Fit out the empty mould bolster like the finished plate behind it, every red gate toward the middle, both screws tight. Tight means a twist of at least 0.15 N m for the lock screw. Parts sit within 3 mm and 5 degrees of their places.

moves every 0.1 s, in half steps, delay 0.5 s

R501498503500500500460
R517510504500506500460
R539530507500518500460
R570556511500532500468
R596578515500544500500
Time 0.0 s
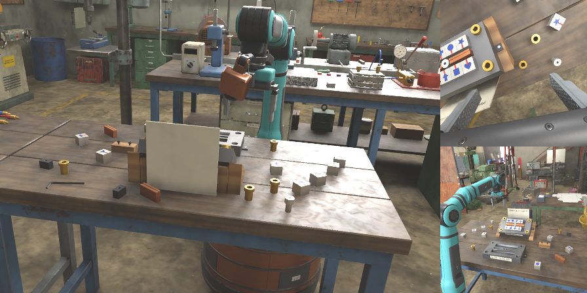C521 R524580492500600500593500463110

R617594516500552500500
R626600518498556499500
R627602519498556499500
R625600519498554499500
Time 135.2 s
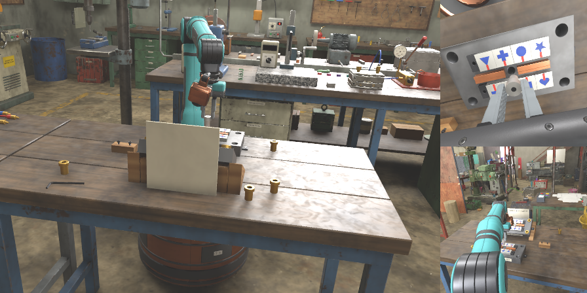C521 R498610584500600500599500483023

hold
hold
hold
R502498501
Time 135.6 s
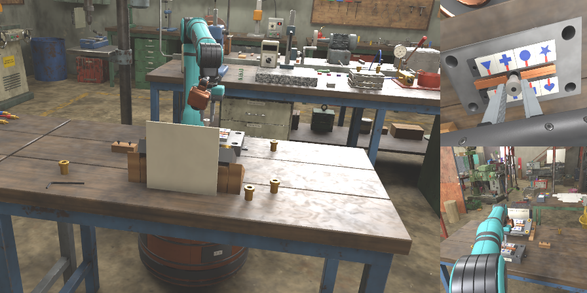C521 R497613585500600500599500483023

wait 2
R502510501
R501520503
R501524503
R501520503
R501514503
R499514502
R499518502
R499522502
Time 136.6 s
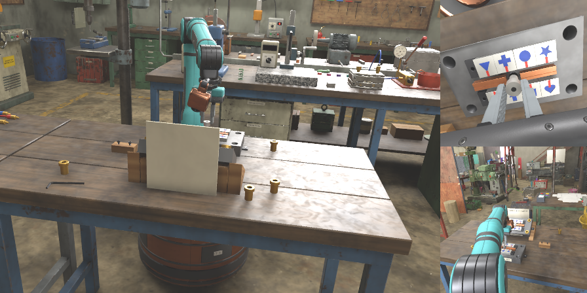C521 R497614585500600500599500483023

R501524503
R501520503
hold
hold
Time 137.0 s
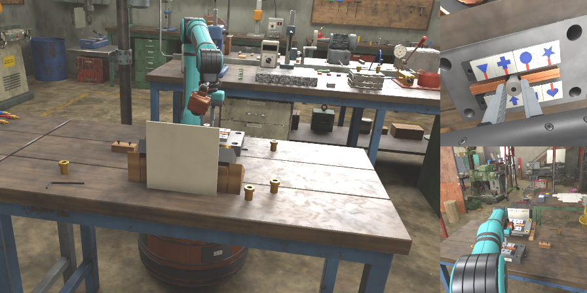C521 R497618585500600500599500483023

hold
hold
R501498503500498500510
R501498503500498500508
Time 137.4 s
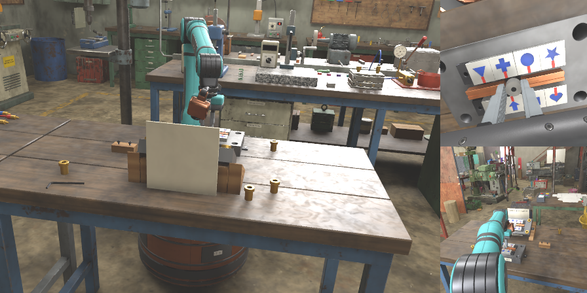C521 R497622585500600500599500483023

hold
hold
R501486498
R502460497
R508444484499496502500
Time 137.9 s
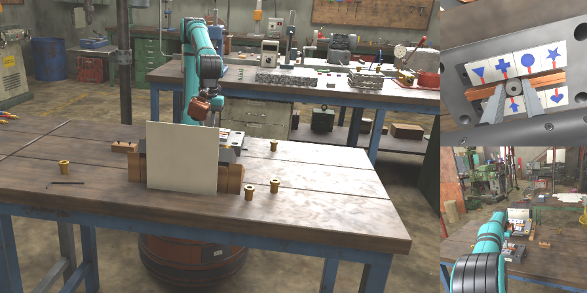C521 R497622585500600500599500483033

R519440465501490503500
R533454438502480504513
R545472409505474503500
R556486386507466504500
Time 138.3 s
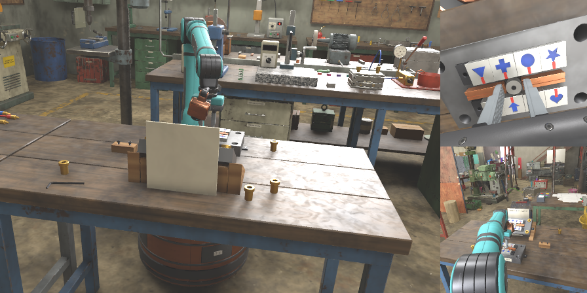C521 R497622584500600500599500484031

R564492370507462504500
R569494359507458504500
R573494354507456504500
R574494352507456504500
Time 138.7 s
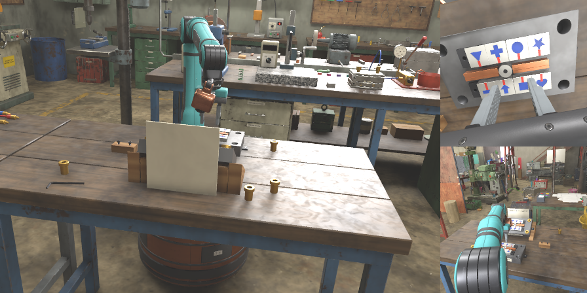C521 R501613578499600500599501490044

R572492351507456504500
R571492352508456503500
R569492351508456503500
R565492351509456501500
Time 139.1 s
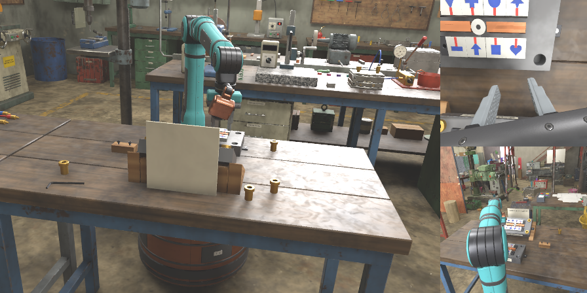C521 R511612557496600504599504512044

R560492347511456502500
R547488346511454502500
R528486345511454502500
R506490356511456502500
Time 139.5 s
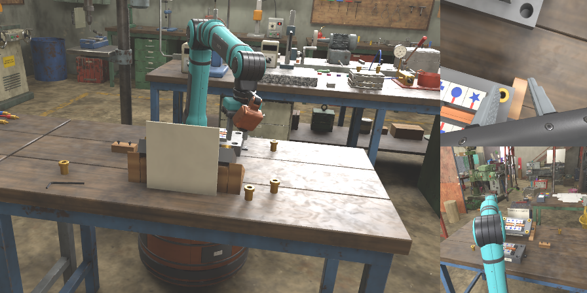C521 R523611532492599507593505536044

R483502375509460501500
R475524406507468500500
R474550439504478501500
R482562469
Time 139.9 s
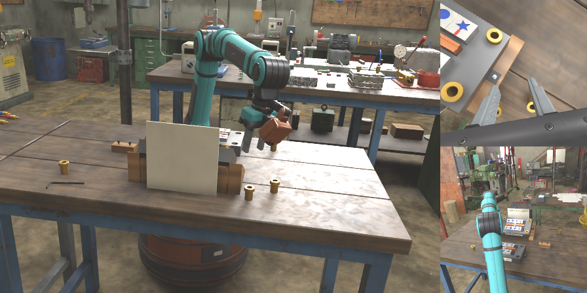C521 R531610510489599510583504556044

R489558488
R495540497500498500500
hold
hold
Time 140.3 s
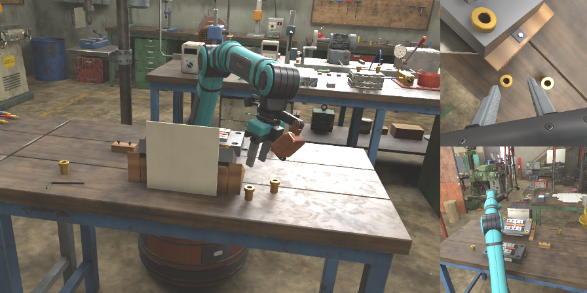C521 R531611487485598513566500575044

hold
hold
hold
hold
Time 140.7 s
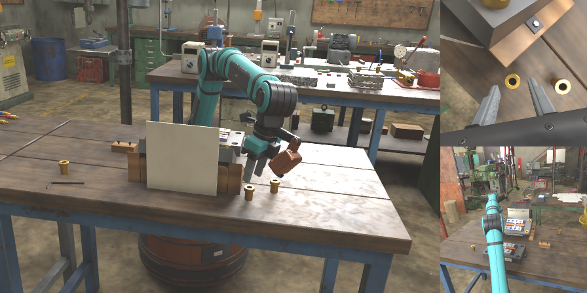C521 R529620484484598513564500577044

hold
hold
R498496503
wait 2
R494508506
R488520507
R486532507
R487534508
R491528506
R494520508
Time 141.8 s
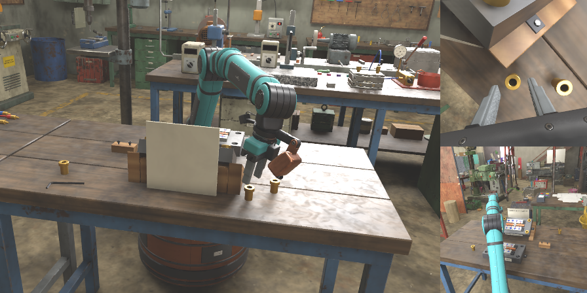C521 R529621484484598513564500577044

R497510505
hold
hold
R499498502500500500460
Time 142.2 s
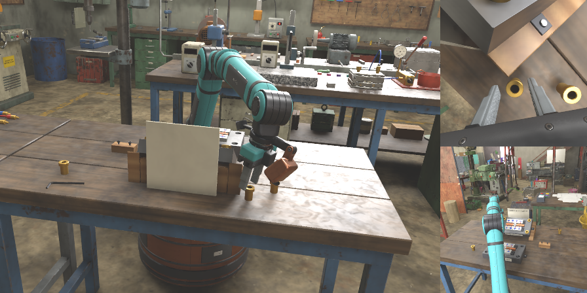C521 R527626485484598513564500577044

R499496502500500500460
R499496502500500500466
hold
hold
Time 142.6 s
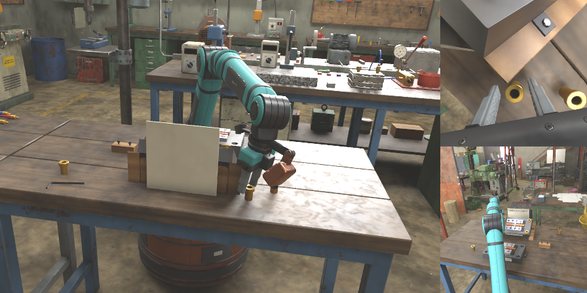C521 R527628485484598513564500577044

hold
R501466506
R506436509
R526414522498496499500
R547414541500492500500
R566432574500486500500
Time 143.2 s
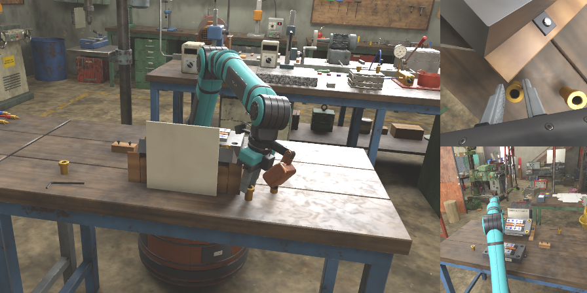C521 R527628485484598513564500577028

R566448605500482500500
R539462635500480500500
R501472653500482500500
R458480655500488500500
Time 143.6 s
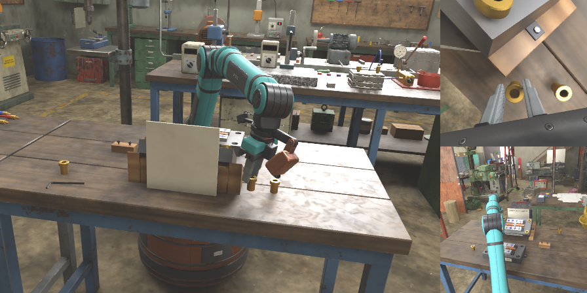C521 R529620487484598513563500578028

R428484652501492498500
R410488647501494498500
R401488643501494498500
R397490641500494500500
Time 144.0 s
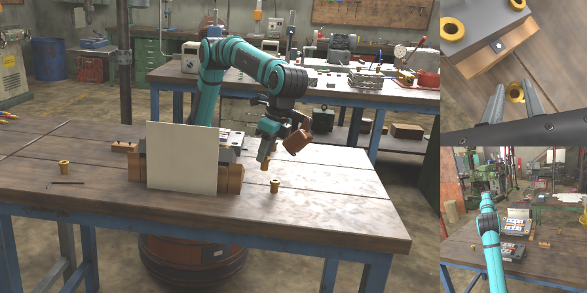C521 R538612503482598511555500584028

R397490641
R397490641500496500500
R396490640500496500500
R396490640500494500500
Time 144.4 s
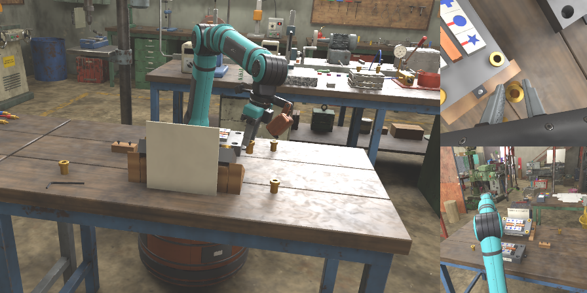C521 R527610528483598510550500586028

R396490640
R397490638501494503500
R397490638
R397490638502494501500
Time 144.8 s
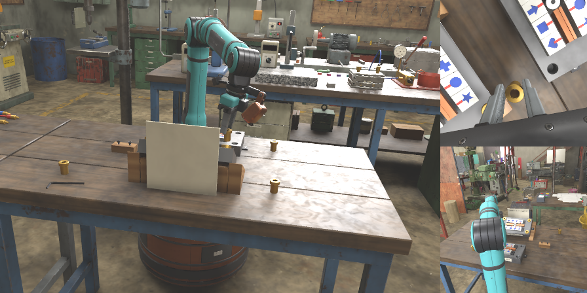C521 R511609550483598510548500588028

R401490636
R410492622500496500500
R423496607
R437514586501496503500
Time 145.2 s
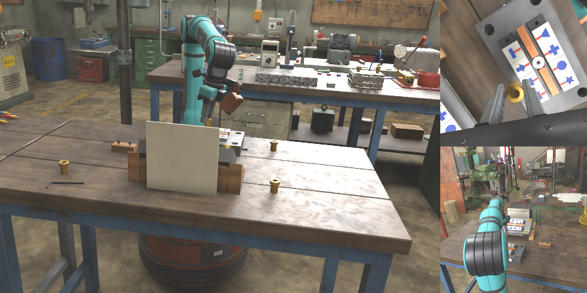C521 R494608572482598509545500589028

R451534566
R469544542
R483542522
R494528508
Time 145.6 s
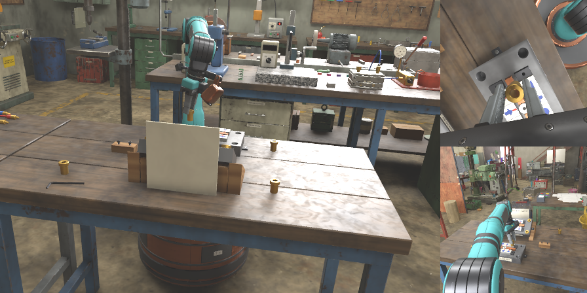C521 R478607593482598508543500590028

hold
hold
hold
hold
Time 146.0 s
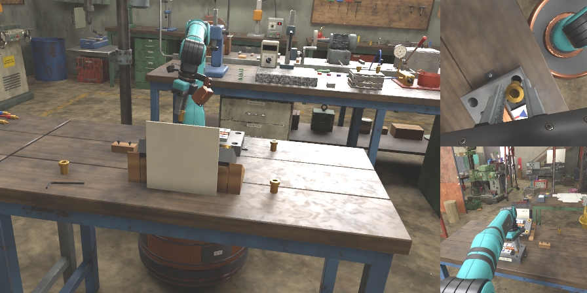C521 R471612603481598509542500591028

hold
hold
R502498501
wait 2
R502508501
R501516503
R501520503
R501518503
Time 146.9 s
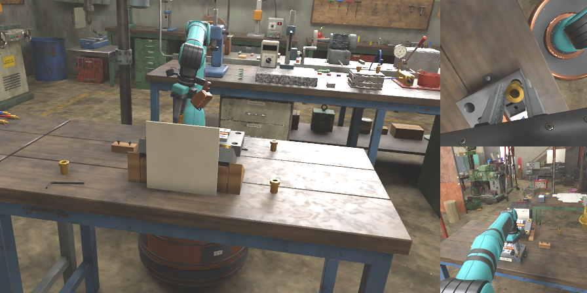C521 R470615604481598509542500591028

R502516501
R502518501
R502524501
R501530503
R501528503
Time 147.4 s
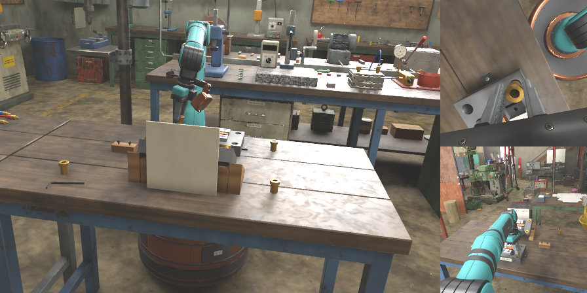C521 R470617604481598509542500591028

R501524503
hold
hold
hold
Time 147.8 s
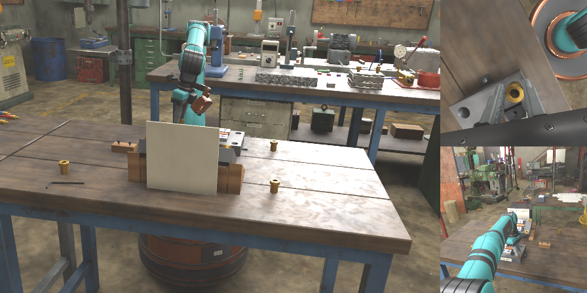C521 R470621604481598509542500591028

hold
R502500501500500500510
R502500501500500500508
hold
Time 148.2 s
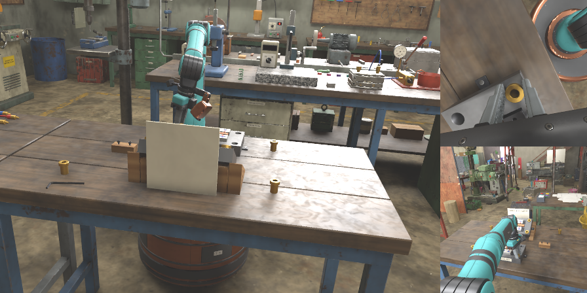C521 R470625604481598509542500591028

hold
R500486500
R498462499
R491444492498500499500
R479438478
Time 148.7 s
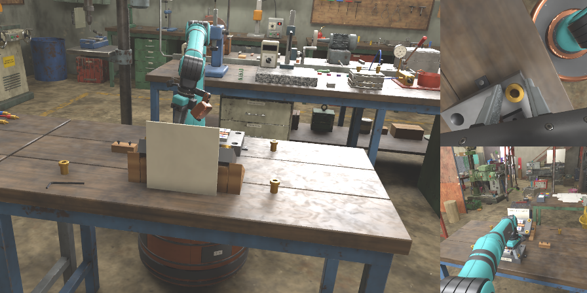C521 R470625604481598509542500591036

R461452457499500497509
R446470437498500496500
R431486417499500494500
R415496401496500495500
R404500389496500495500
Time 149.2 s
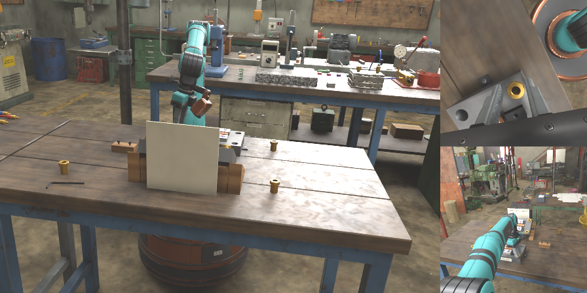C521 R470622603481598509542500591036

R397500382496500495500
R395500381497500493500
R393500379497500493500
R393500379494500494500
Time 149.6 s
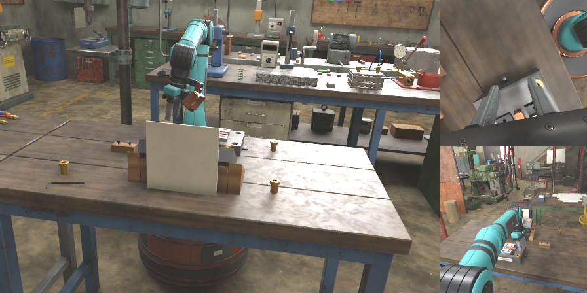C521 R463615594484598508542500591045

R394500378494500494500
R396500379494500494500
R396500379496500495500
R396500379496500495500
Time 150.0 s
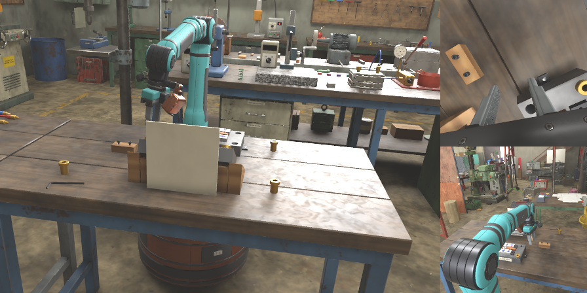C521 R447615576488599506542499591045

R393500379496500495500
R397500382494500494500
R398500383494500494500
R408500394496500495500
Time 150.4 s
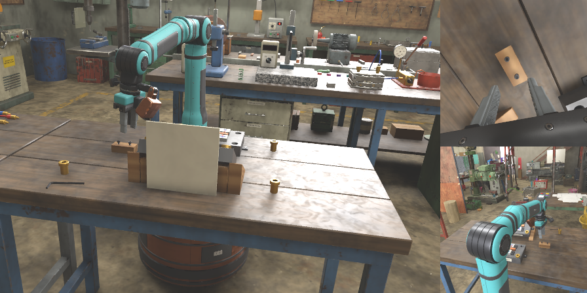C521 R430615556492600504542499591045

R419500406496500495500
R435502425
R448506441497500498500
R463516458
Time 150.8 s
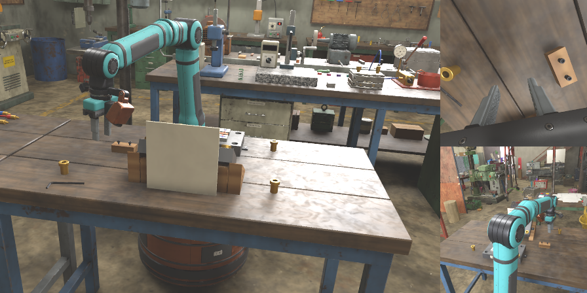C521 R413616536496600503542499591045

R477528473498498499500
R488530485
hold
hold
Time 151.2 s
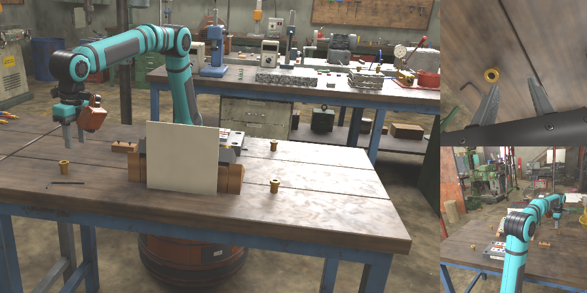C521 R399616520499600501542500591045

hold
hold
R498510499
R498524496
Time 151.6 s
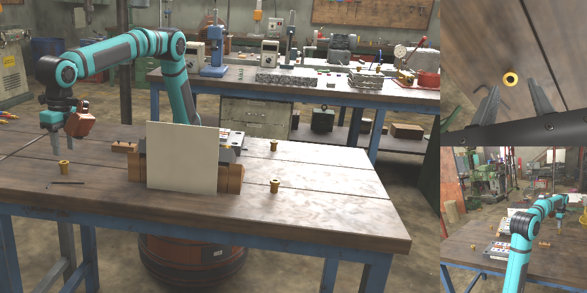C521 R393620514500600500542500591045

R498534496
R501536498
R502528501
R502520501
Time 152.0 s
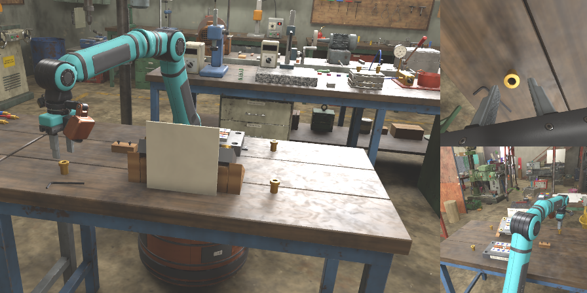C521 R393621514500600500541500591045

hold
R501504503
hold
R501500503500500500460
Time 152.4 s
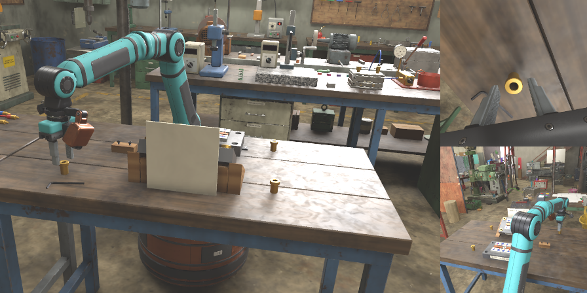C521 R393627513500600500541500591045

R502498501500500500460
R502498501500500500460
hold
hold
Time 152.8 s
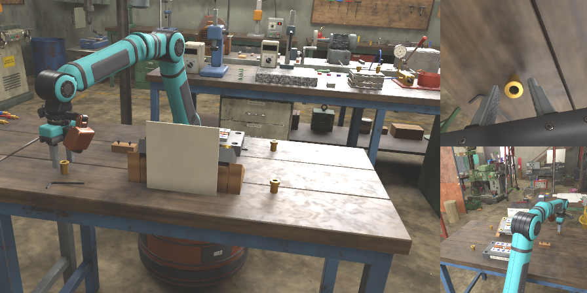C521 R393629513500600500541500591045

hold
R505472503
R510450510
R528436524
R548442540
R572458561
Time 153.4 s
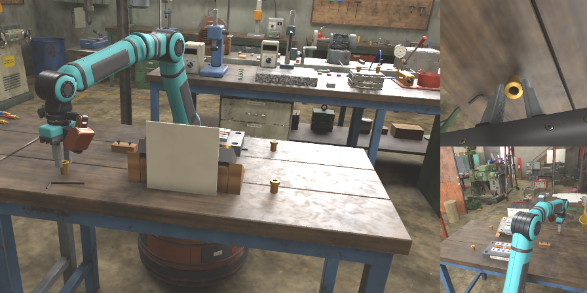C521 R393629513500600500541500591026

R593472577
R607478592
R619480600
R623480603
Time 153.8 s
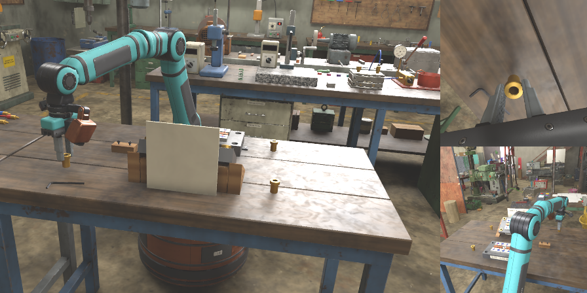C521 R395622515500600500541500591026

R627482605
R626482607
R626482607
R626482607
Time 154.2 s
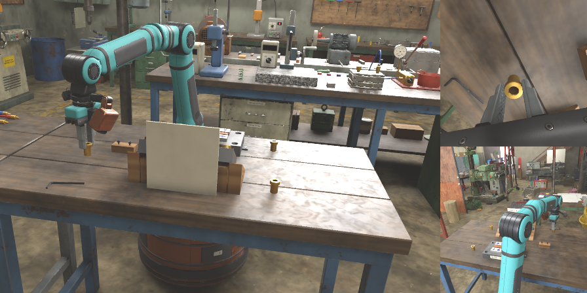C521 R409618527500600500541500591026

R626482607
R622482605
R616482600
R603484587
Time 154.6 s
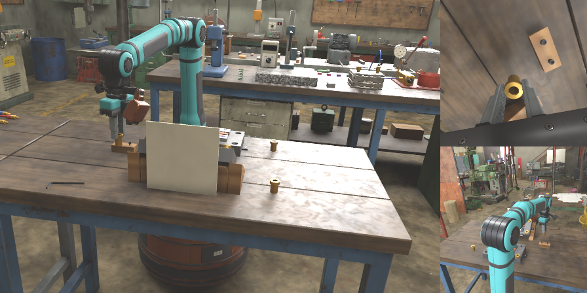C521 R430615544500600500541500591026

R588486574
R569494559
R553504546
R536518532
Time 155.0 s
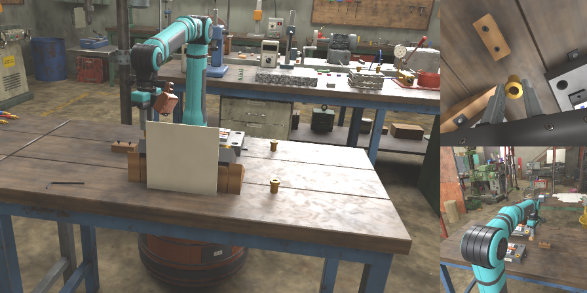C521 R450613560500600500541500591026

R523526520
R512524511
hold
hold
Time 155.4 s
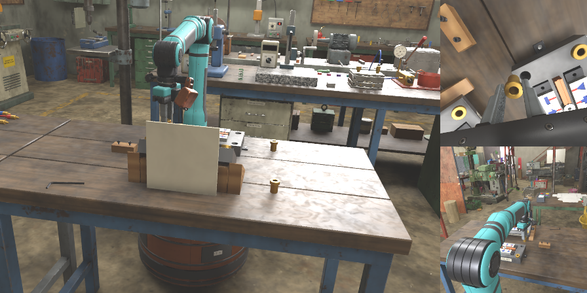C521 R463612572500600500541500591026

hold
hold
R499506502
R499514502
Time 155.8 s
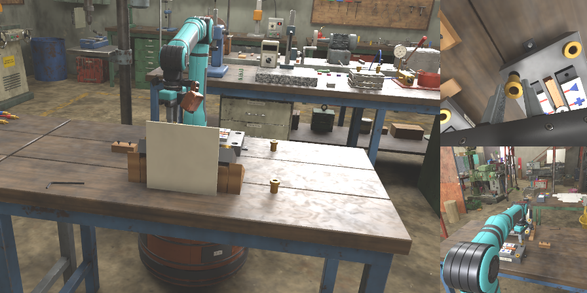C521 R467616575500600500541500591026

R499518502
R499516502
R501516503
R501518503
R501524503
R499530502
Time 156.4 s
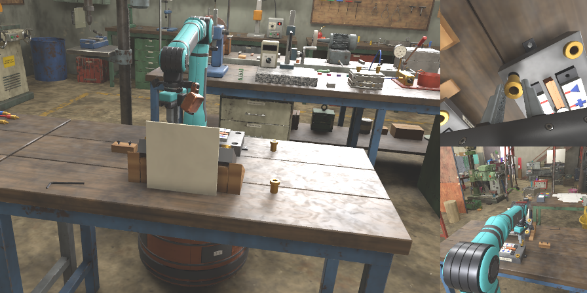C521 R467617575500600500541500591026

R499528502
R501524503
R501514503
hold
